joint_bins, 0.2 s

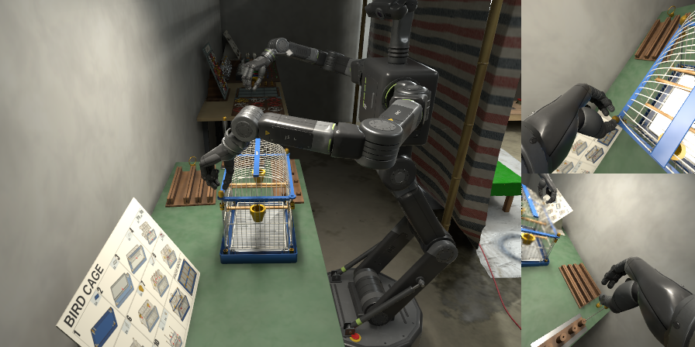R joints 83 75 -65 105 104 -51 -13, 492 -291 375, 26 22 -94, 72 60 35, 17, tips 15 31 124, 24 63 125, 7 63 125, -10 41 65, -21 39 60. L joints 87 62 -80 78 93 -60 -11, 567 377 265, 0 0 -100, -90 43 0, 13, tips 15 -33 124, 24 -62 125, 7 -60 125, -10 -40 66, -22 -39 60. Torso joints 373. Base. Camera 443 1301 752, 1 -90 -44, -100 0 -2

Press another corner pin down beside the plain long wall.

128 128 128 128 128 128 128 45 128 128 128 128 128 128 128 128 128 128 128 128 128 128 128 128 128 128 128 128 128 128 19 128 127 128 128 129 128 128 130 128 128 128 128 128 128 128 128 128 128 128
